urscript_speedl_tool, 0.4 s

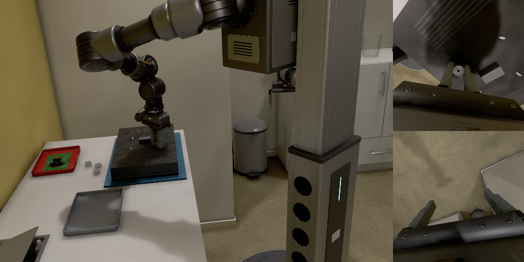R 385 620 1816, 0 100 0, -99 0 12, 110. L -177 570 1319, 0 100 0, -70 0 72, 23. Base. Camera 645, -2 37 93, 100 6 0

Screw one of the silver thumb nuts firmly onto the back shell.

speedl(in_tool([0.000, 0.000, 0.000, 0.00, 0.00, 0.00]), a=5) # right
rq_move(0) # right
speedl(in_tool([0.000, 0.001, 0.000, 0.00, -0.01, 2.07]), a=5) # left
rq_move(209) # left
set_base([0.000, 0.000, 0.000])
